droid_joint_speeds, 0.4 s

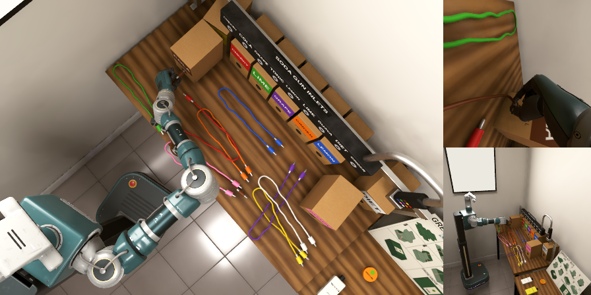R joints 87 17 -117 84 20 -29 28, 670 76 54, 70 -16 -69, 22 98 0, 1, tips 15 35 125, 16 58 126, 6 43 74, -10 40 66, -21 39 60. Torso joints 728. Base. Camera 445 -280 1338, 7 4 -100, 56 -83 1

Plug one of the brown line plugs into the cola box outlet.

[0.03, -0.01, -0.05, -0.17, 0.10, 0.18, -0.07, 1.00, 0.003, 0.015, -0.003, 0.004, -0.013, -0.003, 0.000, 0.000, -0.011, 0.000, 0.000, -0.010, 0.003, 0.003, -0.010, 0.000, 0.000, 0.000, 0.003]
